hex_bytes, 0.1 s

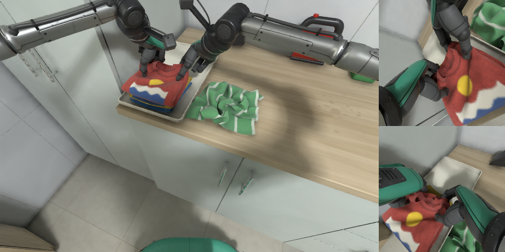R -28 345 460, -58 80 -18, 8 28 96, 28, tips 15 25 124, 24 69 125, 7 68 125, -10 41 65, -22 39 59. L -123 343 477, -32 95 0, -48 -17 -86, 30, tips 15 -24 124, 24 -69 126, 6 -69 125, -10 -40 65, -22 -39 60. Base. Head 0 46. Camera 1291, 0 80 60, 100 0 0

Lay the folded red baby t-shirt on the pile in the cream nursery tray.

7FC80F8007E68067FDA158007F380080080D8007FA81A8028008008008008008008047EF7FE8128057FBA2A80080F7FD7FF7E68018007EF80080080180D800800800800800800800800
